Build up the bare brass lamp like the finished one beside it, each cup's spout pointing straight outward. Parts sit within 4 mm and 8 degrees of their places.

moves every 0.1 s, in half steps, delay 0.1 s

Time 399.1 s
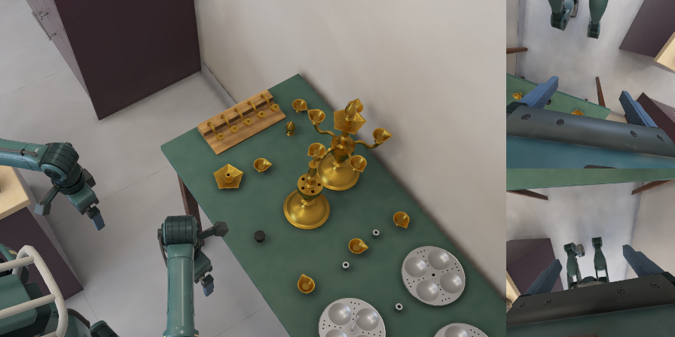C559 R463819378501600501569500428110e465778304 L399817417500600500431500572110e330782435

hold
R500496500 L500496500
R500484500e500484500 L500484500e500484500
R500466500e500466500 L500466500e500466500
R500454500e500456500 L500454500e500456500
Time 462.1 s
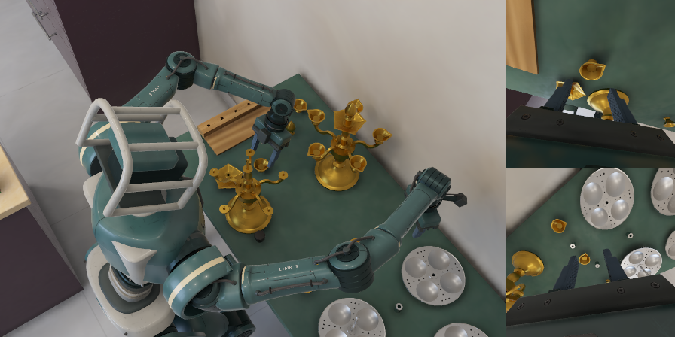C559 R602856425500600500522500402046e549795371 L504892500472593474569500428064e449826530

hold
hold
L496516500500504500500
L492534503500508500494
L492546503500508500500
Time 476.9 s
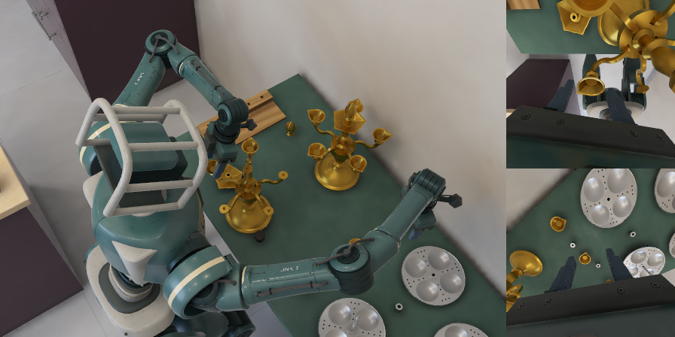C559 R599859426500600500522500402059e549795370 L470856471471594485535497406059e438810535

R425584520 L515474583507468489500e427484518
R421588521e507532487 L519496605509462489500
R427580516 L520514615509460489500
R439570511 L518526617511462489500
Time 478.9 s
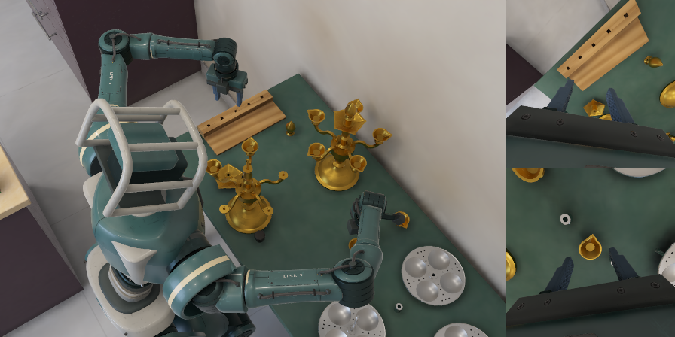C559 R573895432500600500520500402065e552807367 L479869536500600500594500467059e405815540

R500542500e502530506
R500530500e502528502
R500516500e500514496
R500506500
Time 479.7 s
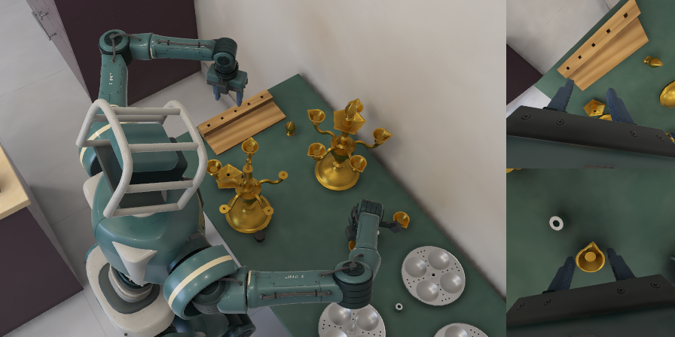C559 R573904432500600500518500402050e552814369 L479869536500600500594500467059e405815540

hold
hold
hold
R500478500500500500496
R496456500500504500508
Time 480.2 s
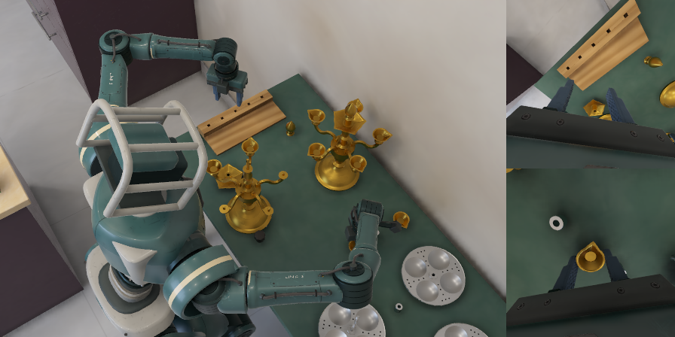C559 R573904432499600500518500402046e552814369 L479869536500600500594500467059e405815540

R474436504500516500500
R446430507500528502500
R420422509500534502500 L500500500
R406420508500536502500
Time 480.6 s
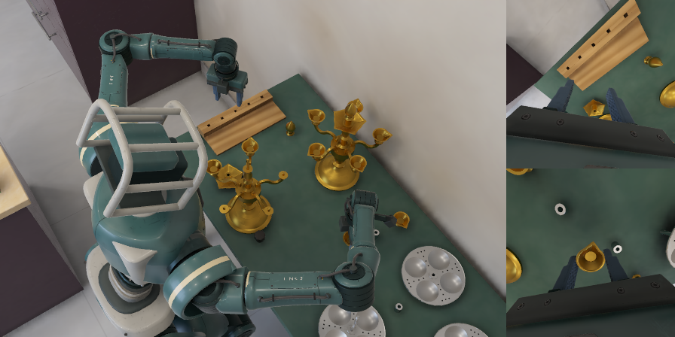C559 R563888433499600501501501400046e551804364 L479869536500600500594500467059e405816540

R400418508500538502500
R400418508500538502500e487444493
R400418508500538502500e484442501
R401418510500538502500e482444505
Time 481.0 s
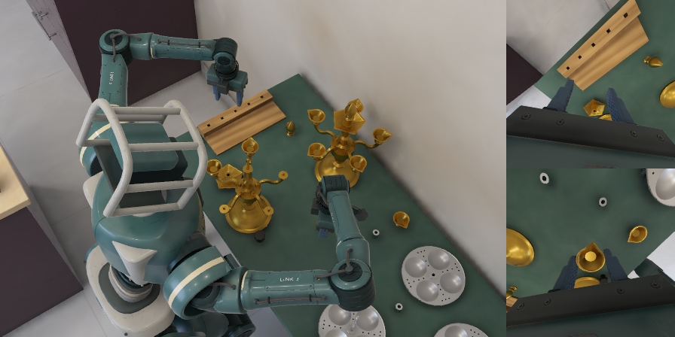C559 R541870434499600502473501404046e548792362 L479869536500600500594500467059e405815540

R403420512500536502500e481446512
R407422514502534502500e477444516
R417434513502532502500
R427446512500528502500
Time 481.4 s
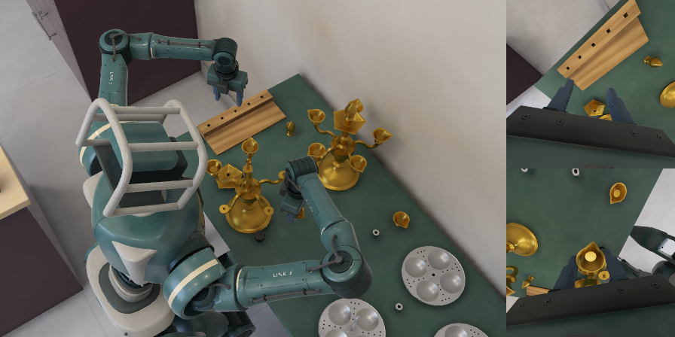C559 R524856436499600503452502412046e545783364 L479869536500600500594500467059e405815540

R441464511500522502500
R455480510500516502500
R476492506
R492498503
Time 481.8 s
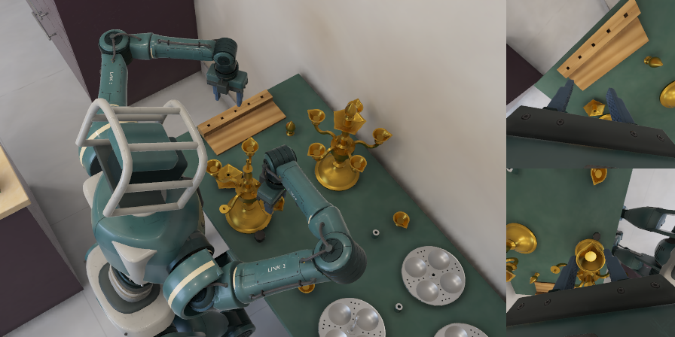C559 R512849438498600503439501421046e541776369 L479869536500600500594500467059e405815540

hold
R500500500500500500500
R500502500500500500505
R494510504
R487520507502498500500
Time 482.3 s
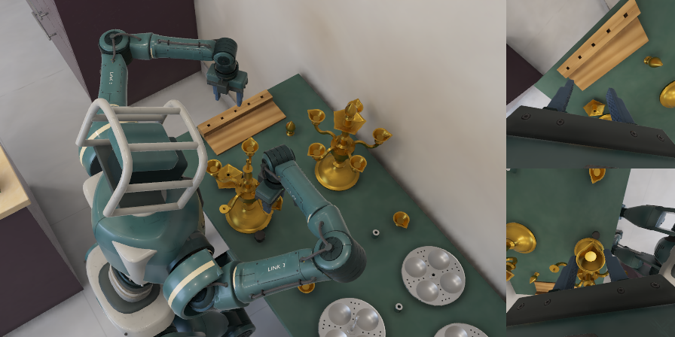C559 R511850438498600503439501421046e541776369 L479869536500600500594500467059e405815540

R487524507
R490524505
R496518502
R498514500
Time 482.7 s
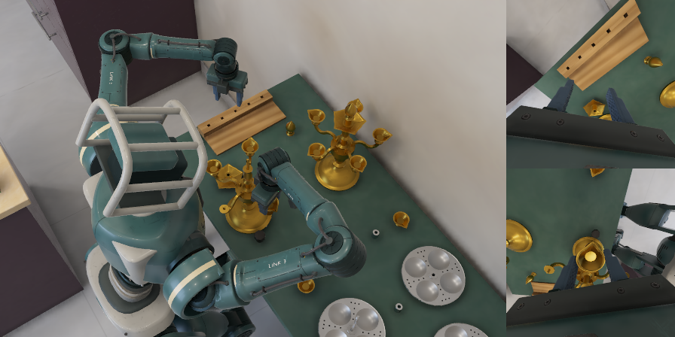C559 R509854440498600504440502420046e542777372 L479869536500600500594500467059e405815540

R500510500502500498500
R500508500
R500508500e498496504
R500508500e498496504
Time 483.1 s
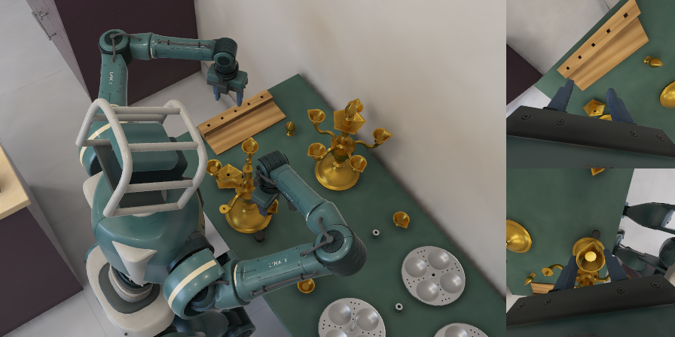C559 R509857440499600505440503420046e542778374 L479869536500600500594500467059e405815540

hold
hold
hold
R500504502502500504500
R498508502506500505513
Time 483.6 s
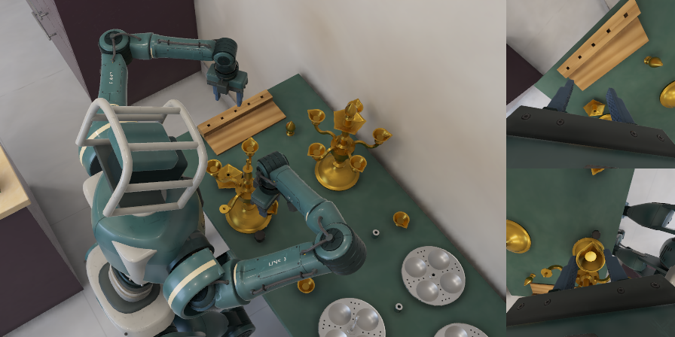C559 R509858440499600505440503420046e542777374 L479869536500600500594500467059e405815540

hold
R500502500
hold
hold
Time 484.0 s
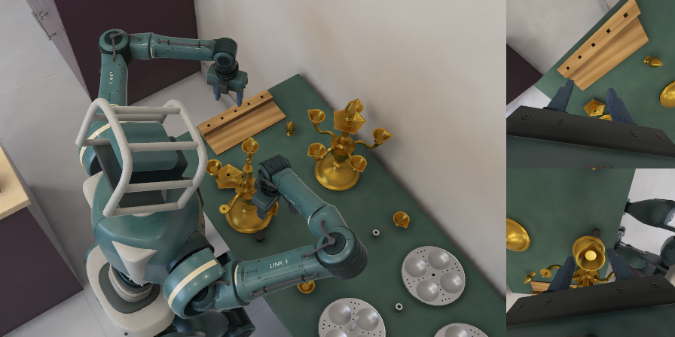C559 R509859440496600508440504420059e543779372 L479869536500600500594500467059e405815540

hold
R500480500
R504462500500500500506
R528454504
R557460509500504500500
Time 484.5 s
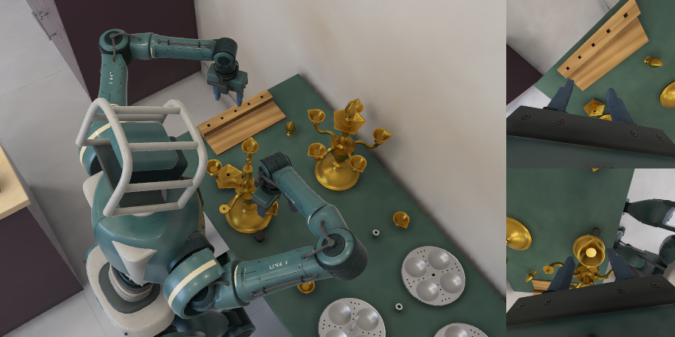C559 R509855440496600508440504420062e542778371 L479869536500600500594500467059e405815540

R586480517502516504500
R604504519504528506500e512524479
R614524519505536508500e513528485
R612534521507540507500
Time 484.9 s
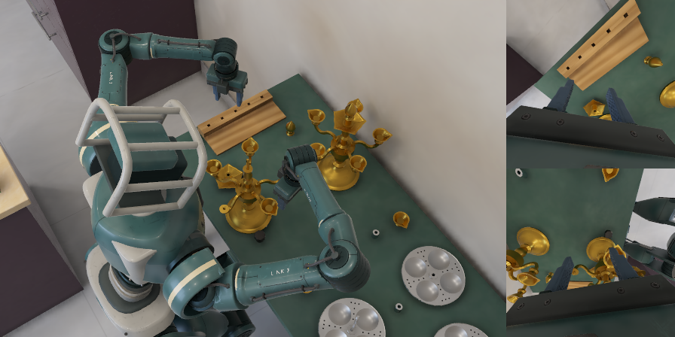C559 R526850443495599510431504427065e544781365 L479869536500600500594500467059e405815540

R610540519506542505500
R612546519508542505500
R610550519508542505500
R608552517508542503500
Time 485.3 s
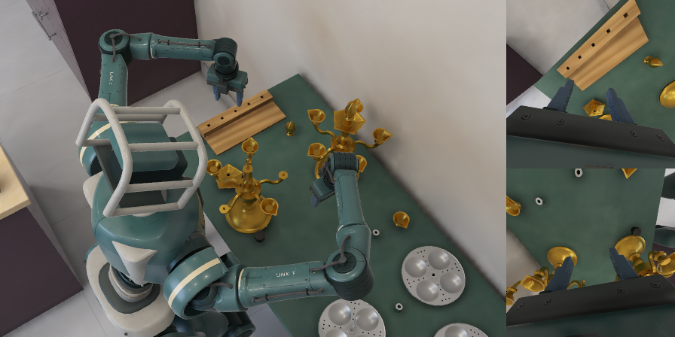C559 R550858447493598517413502451065e547789365 L479869536500600500594500467059e405815540

R606554517510542503500e512536519
R608556515510544501500
R608556515510544501500
R607558513512544501500
